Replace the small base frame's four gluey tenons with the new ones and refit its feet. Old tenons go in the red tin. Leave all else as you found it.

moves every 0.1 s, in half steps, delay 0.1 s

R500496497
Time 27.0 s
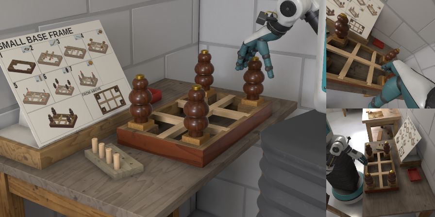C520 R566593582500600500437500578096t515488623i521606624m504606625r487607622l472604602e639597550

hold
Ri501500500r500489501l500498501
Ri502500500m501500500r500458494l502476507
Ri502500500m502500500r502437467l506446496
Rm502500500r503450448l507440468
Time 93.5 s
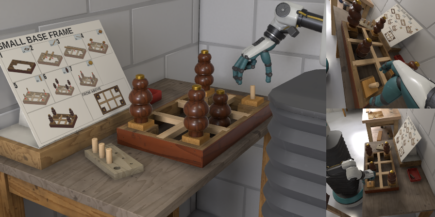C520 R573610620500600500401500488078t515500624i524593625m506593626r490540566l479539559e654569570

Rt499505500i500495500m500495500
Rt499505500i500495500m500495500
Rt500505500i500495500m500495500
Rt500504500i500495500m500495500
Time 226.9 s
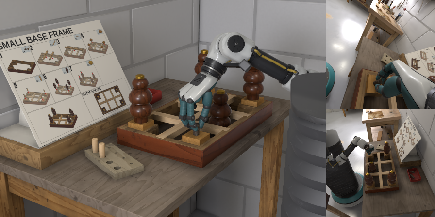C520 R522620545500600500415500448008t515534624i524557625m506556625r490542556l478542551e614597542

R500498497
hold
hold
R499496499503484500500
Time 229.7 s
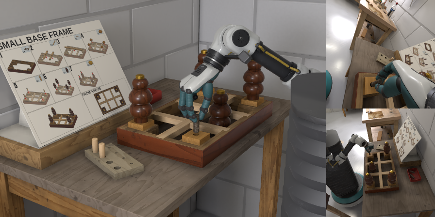C520 R522614545500600499410500457007t515535624i524557625m506556625r490543555l478542551e614597543

R500478503503502500500
R501458516504504502500
R497454544508508503500
R491464573513514505500
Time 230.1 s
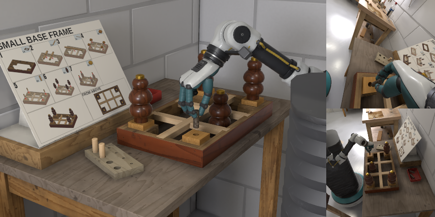C520 R522610547499600501409500458007t515535624i524557625m506556625r490543555l478542551e614595546

R481476591515518505500
R471484598517518506500
R459492597515516505500
R454500594515516505500
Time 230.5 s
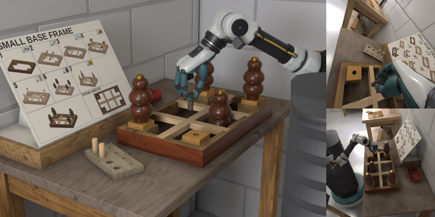C520 R519604566496599511405500469007t515535624i524557625m506556625r490543555l478542551e615586562

R450508590514514503500
R450516582511512503500
R459528562510508502500
R472534540507506502500
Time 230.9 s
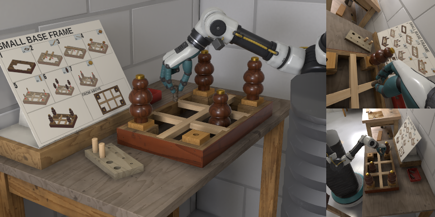C520 R508606586496598520402500479007t515535624i524557625m506556625r490543555l478542551e605585564

R485524516
R496506504
hold
R502496496501500501500
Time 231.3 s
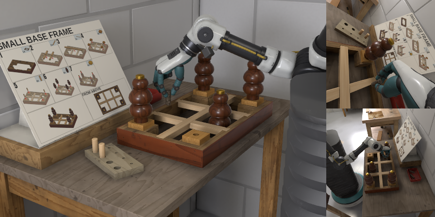C520 R504611592496597523402500481007t515535624i524557625m506556625r490543555l478542551e601586561

hold
R500498497 B501499500
Rt502513496 B506492500
B514479500
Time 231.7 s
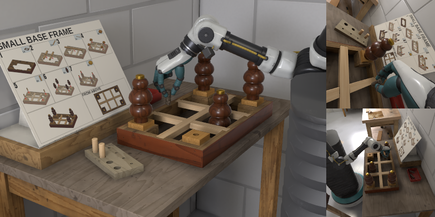C520 R504611592495597524402500481007t515535624i524557625m506556625r490543555l478542551e601587561

B521468500
B525463500
B524465500
B518473500
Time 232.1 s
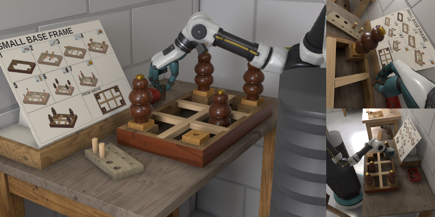C520 R499611606495597524402500481007t515535624i524557625m506556625r490543555l478542551e596586575

B508488500
hold
hold
hold
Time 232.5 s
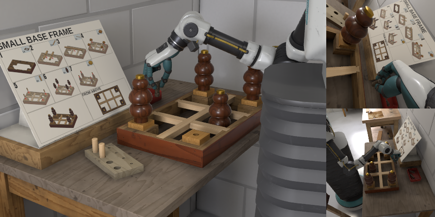C520 R496612614495597523402500481007t515535624i524557625m506556625r490543555l478542551e594587583

hold
hold
hold
hold
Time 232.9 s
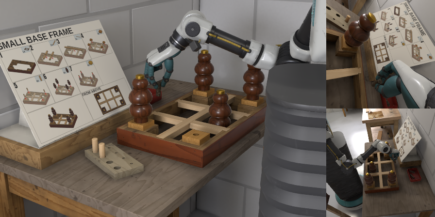C520 R497611613495597524402500481007t515535624i524557625m506556625r490543555l478542551e594586583

hold
hold
hold
R500478503
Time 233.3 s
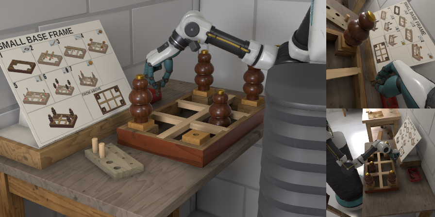C520 R496611613495597524402500481007t515535624i524557625m506556625r490543555l478542551e593587583

R501462513503504500500
R496460534508508500500
R491472558513514502500
R483494576515516502500
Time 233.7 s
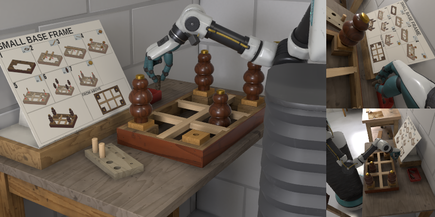C520 R496606617496596526401500484007t515535624i524557625m506556625r490543555l478542551e592585585

R475512585517516501500
R468524586515516502500
R464528585514514501500
R461530582514512501500
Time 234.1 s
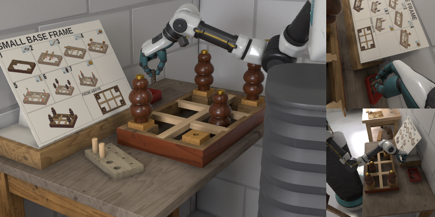C520 R491607635498593537400500496007t515535624i524557625m506556625r490543555l478542551e584583585

R460528578514510501500
R462526568511510500500
R467520555508508500500
R474514540507506502500
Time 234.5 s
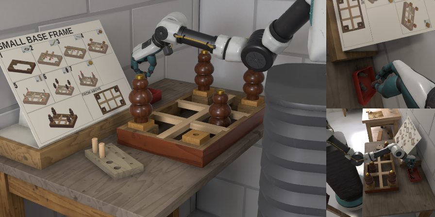C520 R483614653502590544400501504007t515535624i524557625m506556625r490543555l478542551e569577584

R485508528506504500500
R492504512
hold
hold
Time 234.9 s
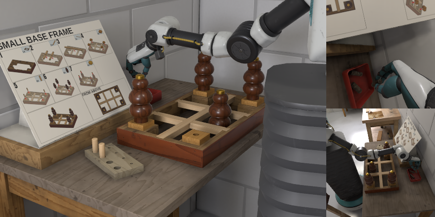C520 R479617660504588547400501507007t515535624i524557625m506556625r490543555l478542551e560572584

hold
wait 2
R501494499
hold
hold
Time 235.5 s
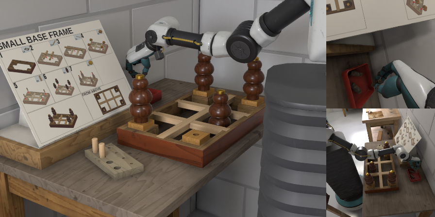C520 R479617660504588547400500507007t515535624i524557625m506556625r490543555l478542551e560572584

hold
R503514497
R503532497t502514495i498491497
R502546496
R503546497
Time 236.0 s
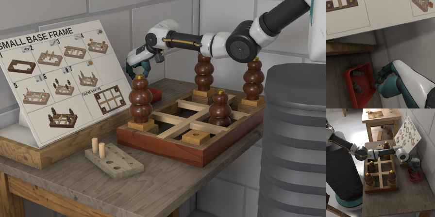C520 R479621660504588547400501507007t515535624i524557625m506556625r490543555l478542551e559571583

R502540496
R502528496
R502512496
R503500497
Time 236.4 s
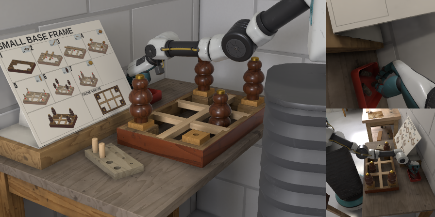C520 R479630660504588547400500507007t516535624i524558626m506556625r490543555l478542551e556570582

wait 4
R503494497
hold
hold
hold
Rt501507498i499495498m500497499
Rt501500500i500499500m500499500
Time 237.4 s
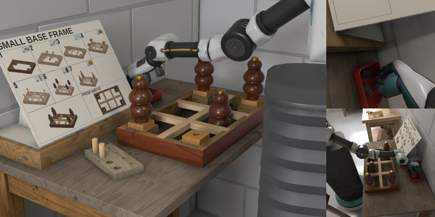C520 R479631660504588547400500507007t516535624i524558626m506556625r490543555l478542551e556570582

Rt500498500i500502500m500502500
Rt500496500i500504500m500504500
Rt499493500i500509500m500509500r500499502l500499501
Ri499508500m500509500r500498506l501498505
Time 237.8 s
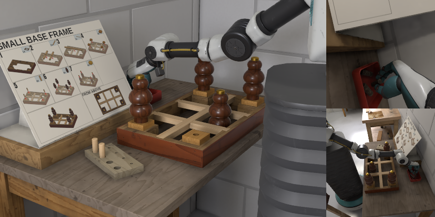C520 R479631660504588547400500507012t516532624i524560626m506559625r490543555l478542551e556570582

Rt500498500i499504500m500505500r500499504l500499504
Rr500499503l501498504
R502486496r500499505l500499504
R502474496l501499504
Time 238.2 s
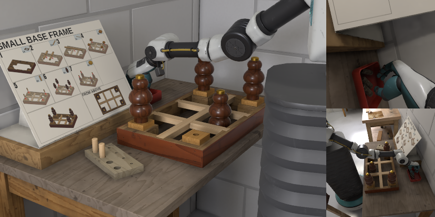C520 R479631660504588547400500507024t515527624i523567626m506566625r490541560l478540555e556570582

R504460496t500496500i500503500m500504500r500500504l500501503
R504450496l500500501
R505438493l500500501
R505420487
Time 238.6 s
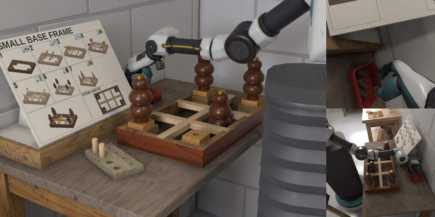C520 R479624660504588547400500507029t515525624i523569626m506569625r490540566l478539559e559572583

R509408478497498500500
R513400464
R516404453496496501500
R518408443494496500500
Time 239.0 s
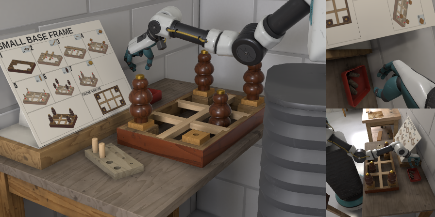C520 R481606655503589546400500506031t515524624i523569626m506570625r490540566l478539560e565574585

R518416431492496500500
R520424424492494500500
R520432416490494501500
R518440410489494500500
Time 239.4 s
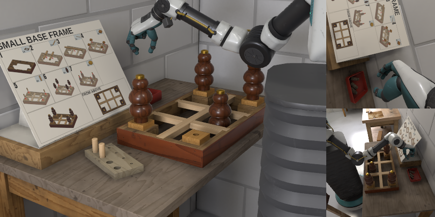C520 R484589642501591542400500503031t515524624i523569626m506570625r490540566l478539560e571576587

R512448404487492498500
R508456400487492498500
R503462397487492498500
R496470395486492499500
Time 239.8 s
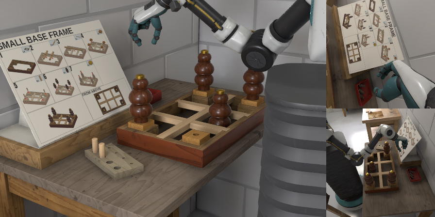C520 R487578622499594535400500497031t515524624i523569626m506570625r490540566l478539560e570579583

R490478395486490499500
R483484396486490499500
R472490396485490498500
R464498397486490497500
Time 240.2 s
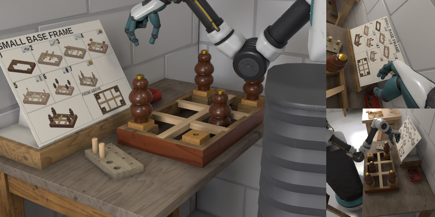C520 R485574600497597526400499491031t515524624i523569626m506570625r490540566l478539560e562582571

R457506403486490497500
R451512409486490497500
R441518416486490499500
R437528422487490498500
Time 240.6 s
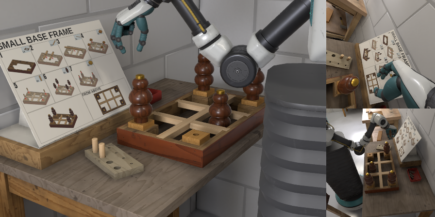C520 R476575579498599515401501484031t515524624i523569626m506570625r490540566l478539560e550581552

R433536431487490498500
R432542438487492498500
R431552443489492500500
R438560454492494500500
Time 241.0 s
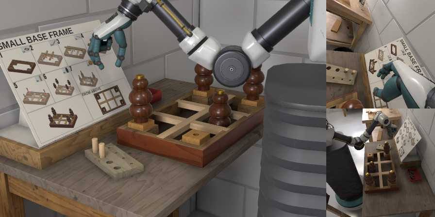C520 R462583564499600505403501477031t515524624i523569626m506570625r490540566l478539560e544578541

R452564466494496500500
R471560480497496500500
R489544491499498501500
R497520497
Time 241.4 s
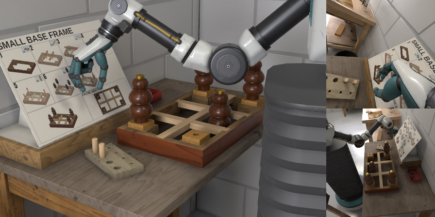C520 R451597557501600501404501473031t515524624i523569626m506570625r490540566l478539560e542576538

R501502499
hold
hold
R500496497
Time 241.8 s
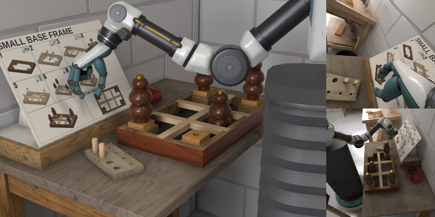C520 R451600557500600500404500473031t515524624i523569626m506570625r490540566l478539560e543577538

hold
B496506500
B488516500
B481526500
B478531500
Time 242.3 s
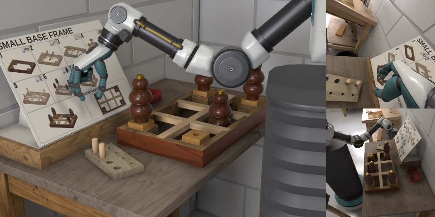C520 R452601553500600500404500473031t515524624i523569626m506570625r490540566l478539560e544577534

B477532500
B480527500
B487518500
B495508500
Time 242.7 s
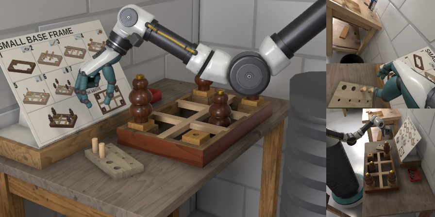C520 R459599535500600501404500472031t515524624i523569626m506570625r490540566l478539560e550577519

hold
hold
hold
hold
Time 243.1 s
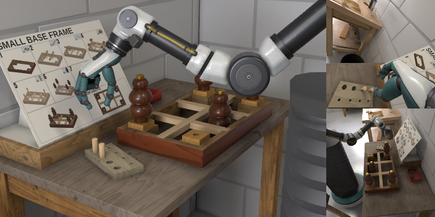C520 R458600536500600500404500473031t515524624i523569626m506570625r490540566l478539560e551577517

hold
hold
hold
hold
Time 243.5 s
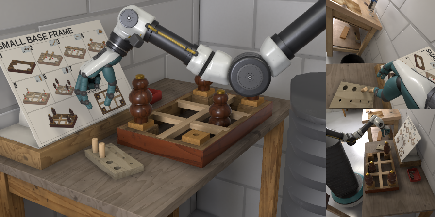C520 R459600535500600500404500473031t515524624i523569626m506570625r490540566l478539560e551577517

hold
hold
R502512496
R502532496
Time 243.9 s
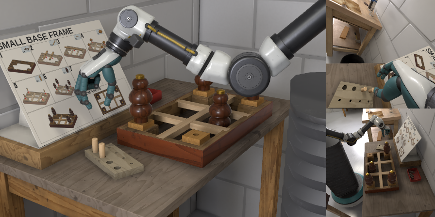C520 R459600536500600500404500473031t515524624i523569626m506570625r490540566l478539560e551577517

R501552499
R501560501
R503560500
R501554499
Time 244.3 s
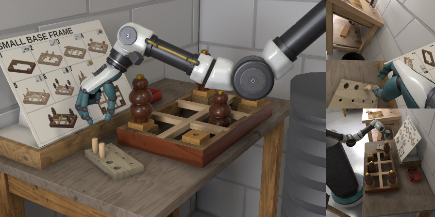C520 R459612536500600500404500472031t515524624i523569626m506570625r490540566l478539560e553579517

R501544499
R501528499
R501512499
hold
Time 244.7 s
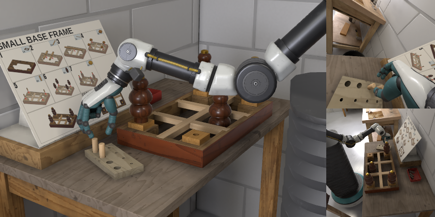C520 R459620536500600500404500473031t515524624i523569626m506570625r490540566l478539560e555580517

hold
hold
R502496496
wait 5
R500498497
hold
hold
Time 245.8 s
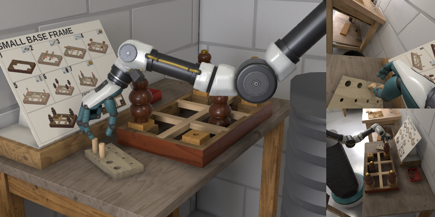C520 R459621536500600500404500473031t515524624i523569626m506570625r490540566l478539560e555581517

hold
R504510502
R510524505
R508534503
R504534499
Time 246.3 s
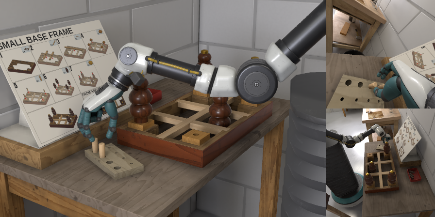C520 R459624537500600500404500473031t515524624i523569626m506570625r490540566l478539560e556581518

R501526499
R501518499
R501506499
hold
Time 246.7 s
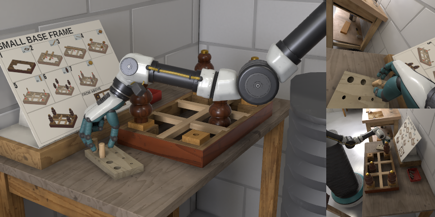C520 R459630537500600500404500472031t515524624i523569626m506570625r490540566l478539560e556582518

hold
Rt500505500i500494500m500495500
hold
Rt500505500i500494500m500495500
Rt500504500i500493499m500495500
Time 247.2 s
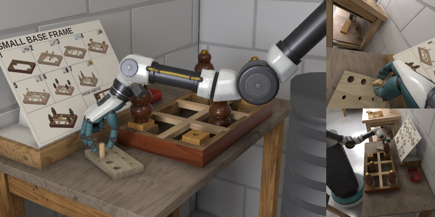C520 R460630537500600500404500473024t515527624i523565626m506567625r490540566l478539560e556582518

Rt500504500i500494500m500495500
Ri500494500m500495500
Rt500504500i500495500m500495500
Rt500499500i500497500m500495500
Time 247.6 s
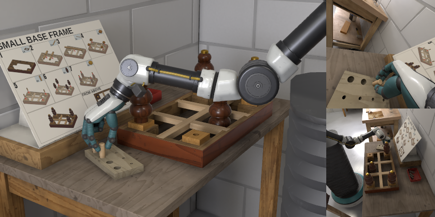C520 R460630537500600500404500473013t515532624i524558626m506561625r490540566l478539560e556582518

Ri500499499m500495500
Rm500495500
Rt500505499i500497499m500499499
Rt501513497i499493499m500497498r500500498l501501498
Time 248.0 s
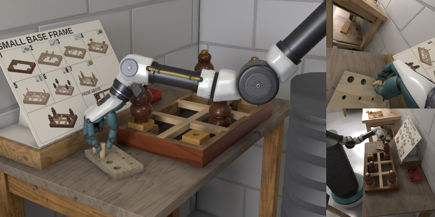C520 R460630537500600500404500473011t515530625i524556625m506555626r490540566l478539560e556582518

Rt501519494i498491497m500495496r500500497
Rt501516495l501500497
R501494499t501512497i498493497m500495497r500500497l500500497
R501486499t502511497r500500497
